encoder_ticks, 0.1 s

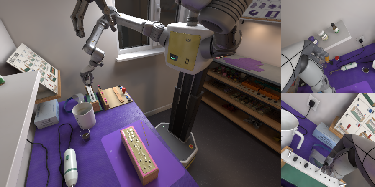R joints 96 82 -119 101 -122 34 -103, 623 -428 178, 4 1 -100, 97 -25 3, 0, tips 17 39 134, 17 62 136, 7 49 68, -12 47 60. L joints 111 38 -62 88 78 -98 72, 675 -6 606, 0 0 -100, -100 0 0, 104, tips 9 10 133, 25 -112 135, 6 -113 135, -11 -113 131. Torso joints 880. Base. Camera 893 461 687, -54 -61 -58, -74 67 -1
3139,2977,693,3192,661,2440,872,0,17,39,134,17,62,136,7,49,68,-12,47,60,3306,2482,1340,3050,2941,935,2866,104,9,10,133,25,-112,135,6,-113,135,-11,-113,131,880,0,0,2048

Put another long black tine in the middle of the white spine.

3116,2955,688,3184,616,2428,922,0,17,49,131,18,52,132,7,49,68,-12,47,60,3305,2482,1339,3050,2940,936,2867,104,9,10,133,25,-112,135,6,-113,135,-11,-113,131,881,0,0,2048
